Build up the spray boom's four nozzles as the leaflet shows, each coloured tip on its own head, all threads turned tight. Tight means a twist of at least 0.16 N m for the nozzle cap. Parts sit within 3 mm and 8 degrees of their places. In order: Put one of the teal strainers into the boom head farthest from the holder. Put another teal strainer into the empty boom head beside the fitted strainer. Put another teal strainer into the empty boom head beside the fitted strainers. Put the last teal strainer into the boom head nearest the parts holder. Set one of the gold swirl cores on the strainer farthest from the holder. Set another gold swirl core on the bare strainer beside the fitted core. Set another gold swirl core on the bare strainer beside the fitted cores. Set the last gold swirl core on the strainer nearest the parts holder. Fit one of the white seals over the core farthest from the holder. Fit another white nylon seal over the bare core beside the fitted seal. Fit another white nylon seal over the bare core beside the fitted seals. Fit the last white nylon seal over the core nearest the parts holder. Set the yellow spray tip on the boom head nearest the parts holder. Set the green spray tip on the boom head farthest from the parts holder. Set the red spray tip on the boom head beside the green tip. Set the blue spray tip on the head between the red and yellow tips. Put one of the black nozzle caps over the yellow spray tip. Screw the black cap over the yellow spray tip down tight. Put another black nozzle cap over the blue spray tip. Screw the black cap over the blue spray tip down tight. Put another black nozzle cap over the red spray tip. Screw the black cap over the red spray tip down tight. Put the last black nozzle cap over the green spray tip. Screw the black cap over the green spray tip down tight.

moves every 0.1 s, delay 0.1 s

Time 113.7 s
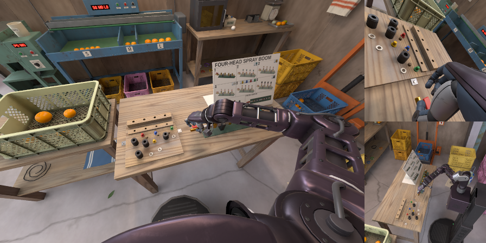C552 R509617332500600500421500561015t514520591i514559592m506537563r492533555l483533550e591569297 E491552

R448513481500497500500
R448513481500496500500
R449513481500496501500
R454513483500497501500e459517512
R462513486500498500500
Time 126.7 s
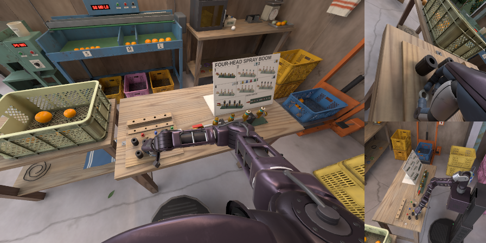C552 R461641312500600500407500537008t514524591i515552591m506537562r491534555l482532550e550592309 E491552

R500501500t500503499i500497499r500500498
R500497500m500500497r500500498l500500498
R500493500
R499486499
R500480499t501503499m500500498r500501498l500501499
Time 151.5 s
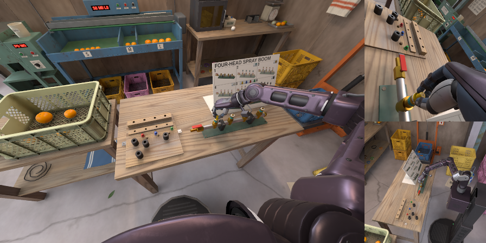C552 R542613349498600500411498546004t512530604i520548606m505546606r491535548l482535543e601547290 E491552

R499501499500499500500t501510497
Rt500504499i499497499m500498499
Rt500499500i500501500m500501500r500499501
R499501500500499500500t500497500i500503500m500503500
Rt500496500i500505500m500505500
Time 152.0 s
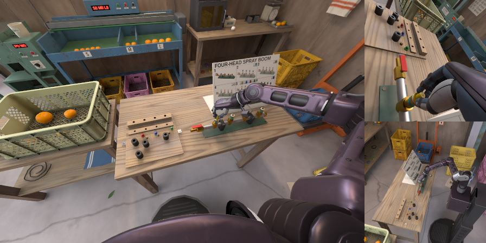C552 R542613349498600500411498545007t512528605i520549606m505547605r492535548l482535543e601548290 E491552

R499500499500499500500t500492499i499509499m500511500r500500502l500499502
R499499499t500494500i499507500m500511500r500499504l500499503
R499494499i500504500r500499503l501498503
R499487499t501499500m501501500r500498503l501499504
R493482499500497500500r500499503
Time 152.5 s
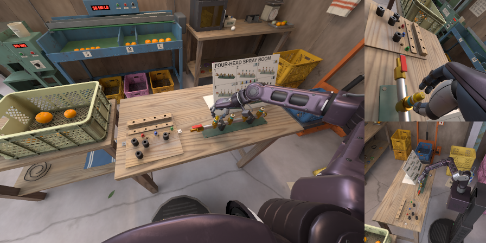C552 R542612349498600500410498544024t512521605i520557605m505559605r492534551l482533546e601548289 E491552

R485483499500495499500m500498500
R471492500500492499500l500500502
R458504501500489500500m500499500r500500501e479497526
R450513501500488500500r500500501e472501532
R447518500500487499500e467503533
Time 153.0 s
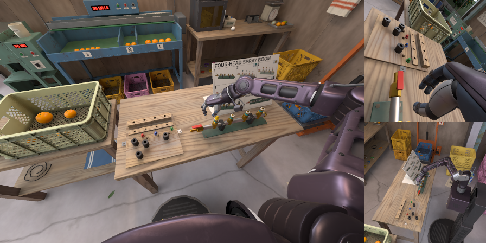C552 R528609349498600500405499531023t513522604i520557606m505557605r492533554l482533550e596546296 E491552

R447519500500486499500r500501501
R446519500501486500500
R446519500501487500500
R446520500500487500500e455516525
R451519499500487500500e457516520
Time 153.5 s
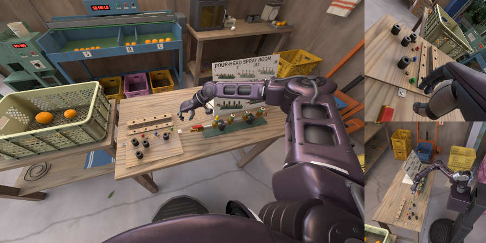C552 R501619349500600500400500507023t513522604i520557606m505557605r492534555l482533550e576550312 E491552

R456519499501488500500e460517515
R469517499501491500500
R482513499500495500500
R492508499500498500500
R497503499501499500500
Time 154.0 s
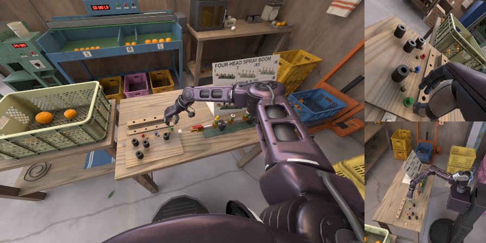C552 R484627349500600499400500491023t513522604i520557606m505557605r492534555l482533550e558558319 E491552

hold
hold
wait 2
R500504499
R500509499
R500513499
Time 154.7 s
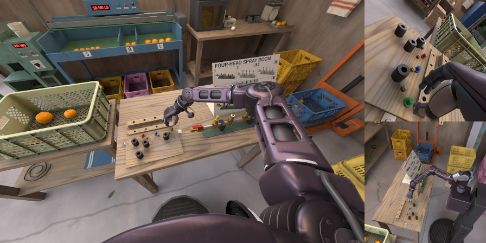C552 R484629349500600500400500490023t513522604i520557606m505557605r492534555l482533550e557560319 E491552

R500515499
R500515499
R499512499
R499508499
R499504499t500504500i500494500m500495500
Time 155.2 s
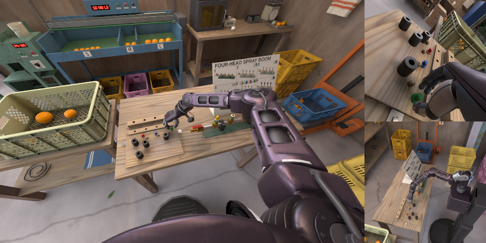C552 R484636349500600500400500490023t513522604i520557606m505557605r492534555l482533550e556565319 E491552

hold
R499500499500499500500t500504500i500494500m500495500
Rt500504500i500494500m500495500
Ri500494500m500495500
Rt499504500i500494500m500495500
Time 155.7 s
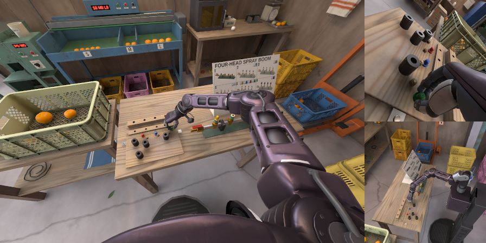C552 R484637349500600500401500489010t513527604i520549606m505549605r492534555l482533550e555566318 E491552

Rt499500500i500493499m500495500
Rt500501499i499497499m500499499
Rt501507498i499497498m500498498r500500499l500500499
R500498499t502513496i498497498m499497497r500500497l500500498
R500492499
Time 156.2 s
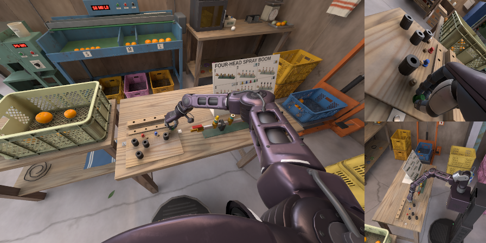C552 R484637349500600500401500489006t512527604i520545605m506547605r492534555l482533550e555566318 E491552

R500484499i499495498m500496498l501500498
R500474499500501500500i499494498r500500498l501500498e505480502
R504466500500503500500t501509498r500500498
R517465501500507500500r500500498l500500498
R531468503500510500500
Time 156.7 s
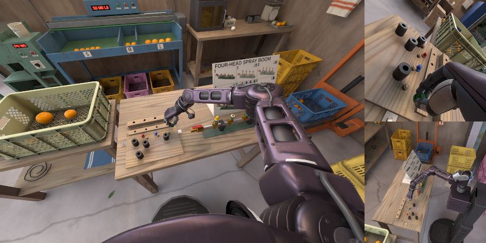C552 R486626349500600500400500492005t513529604i520545605m506547605r492534551l483533547e561556318 E491552

R543472505500512500500t501510497r500500498l500500498
R548477506499513500500
R550479506499513500500
R551479506500514499500r500501498l500501499e536483477
R551480506500514499500e534484475
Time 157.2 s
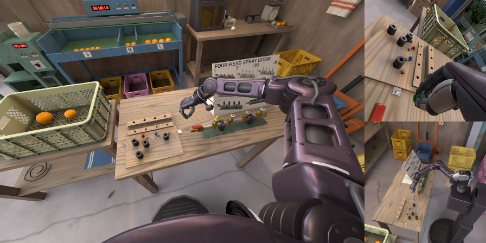C552 R507614352499600500401500513005t513529604i520545606m506547605r492534549l482533545e578550311 E491552

R551481506500513500500e531488474
R552486506500513500500
R554490507500513499500
R554494507500513499500r499501499l500501499
R554497507500513500500
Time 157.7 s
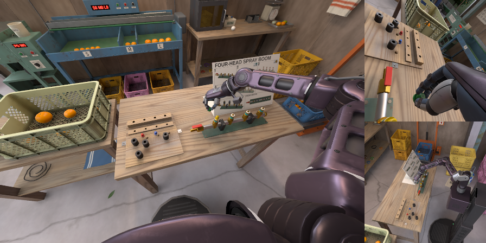C552 R538604357500600500408500539005t513529604i520546606m506547605r492535548l482534544e596545295 E491552

R555500507500514500500e517504479
R555501507500514499500e514502481
R554501507500513499500e511503484
R554501507500513499500e508503488
R555501507500514499500
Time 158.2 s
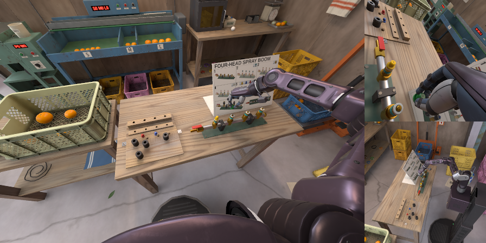C552 R567605361500600500420500560005t513529604i520546606m506547605r491535547l482535543e603548286 E491552

R555501507500514500500
R554502506500513500500
R553501507500513499500
R549503506500512499500
R541506505500510499500
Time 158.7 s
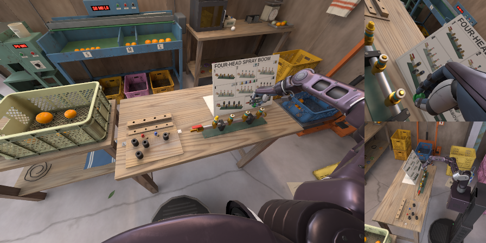C552 R593606365500600500435500576005t513529604i520546606m506547605r491535547l482535543e604549284 E491552

R527508504500508499500
R515508502500505499500
R505505500501503499500
hold
hold
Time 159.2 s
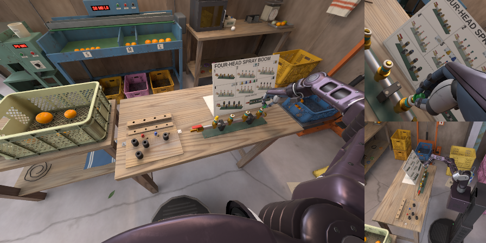C552 R607610367500600500445500584005t513529604i520546606m506547605r491535547l482535543e603552286 E491552

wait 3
R499498500
hold
R498499500
hold
hold
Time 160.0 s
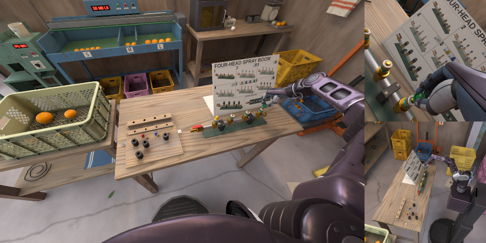C552 R606610367501600500446500584005t513529604i520546606m506547605r491535547l482535543e603552286 E491552

R498501499
R498504499
R498506499
R499507499
R499505499
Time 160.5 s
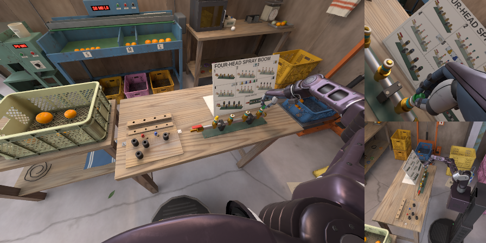C552 R606612367501600500446500584005t513529604i520546606m506547605r491535547l482535543e603553287 E491552

R499503499
hold
hold
R499500499500499500500t501508497i499496498m499497499
Rt500503500i500499500m500499500
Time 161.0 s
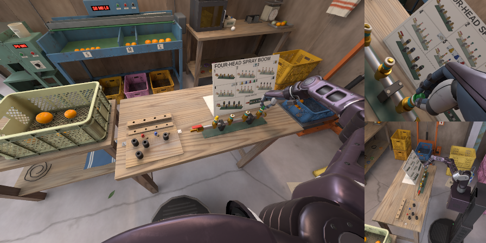C552 R606613367501600500446500584005t513529604i520545605m506547605r491535547l482535543e602553287 E491552

R499500499500499500500t500499500i500501500m500501500
Rt500497500i500503500m501503500
R499500499500499500500t500495500i500505500m500505500
R499498499t500492500i500512500m500509500r500500503l500499503
R499492499t500496500i499509500r500499503
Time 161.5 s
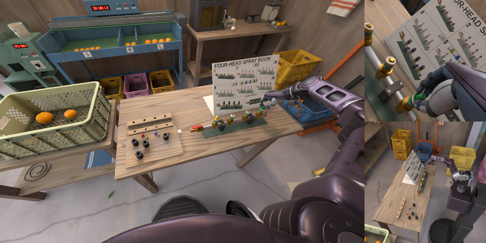C552 R606613367500600500444500583016t513523605i521552606m506553605r491535548l482535543e602553287 E491552

R498485499500499500500i499505500m500504500r500499506l500498505
R491479498500497500500r500500503l500500503
R482477496500495500500r500500503
R467483494500493500500l501500501
R454491491500490500500r500500502
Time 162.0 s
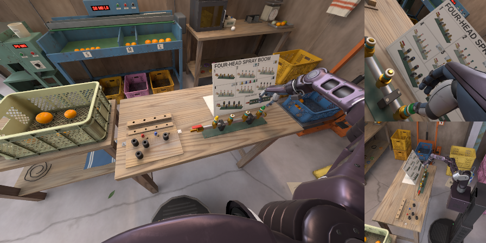C552 R599605366500600500439500579023t513522604i520557606m506557605r491534553l482534548e604550284 E491552

R446497490500489500500l500500501
R445499490500489500500l500500501
R444501490499489500500r500499501
R444502490499488501500
R443502490500488501500
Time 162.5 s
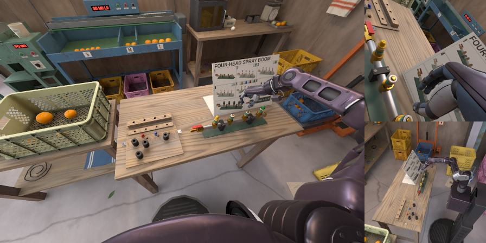C552 R571604361501600500424501565023t513522604i520557606m506557605r491534555l482533549e604550284 E491552

R444501490500489501500
R445501490500489500500
R445501490500488500500
R445502490500488500500
R445502490500489501500
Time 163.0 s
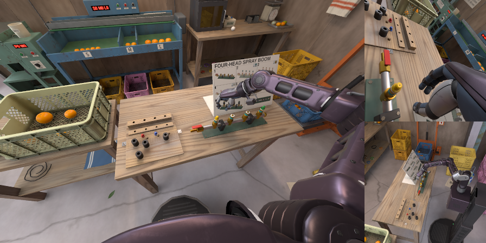C552 R542605356501600500412501547023t513522604i520557606m506557605r491534555l482533549e599550292 E491552

R445504490500489501500
R444506489500489500500
R445509490500489500500
R446510490500489500500
R446512490500489500500
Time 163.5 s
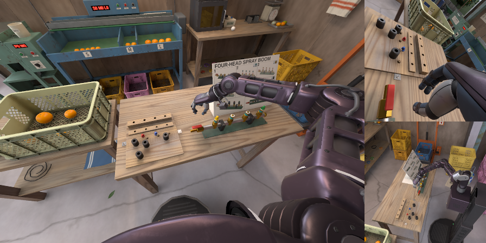C552 R517609351501600500405501531023t513522604i520557606m506557605r491534555l482533549e590551302 E491552

R446512490500489501500
R446512490500488501500
R446511490500488500500e455483525
R446511490501489500500e451483522
R447511491501489500500e453499517
